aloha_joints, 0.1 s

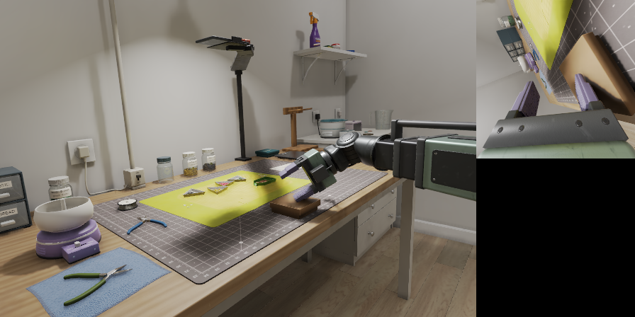R joints 23 36 36 58 -71 11, 595 -74 74, 62 61 -50, -35 -35 -87, 63. Torso joints 455. Base. Camera 161 552 293, 70 -70 -18, -71 -70 -6
[0.405, 0.036, 0.036, 1.016, -1.238, 0.198, 0.67, 0.455, 0.000, 0.000, 0.000]

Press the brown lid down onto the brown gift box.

[0.403, 0.036, 0.036, 1.011, -1.237, 0.201, 0.70, 0.454, 0.000, 0.000, 0.000]
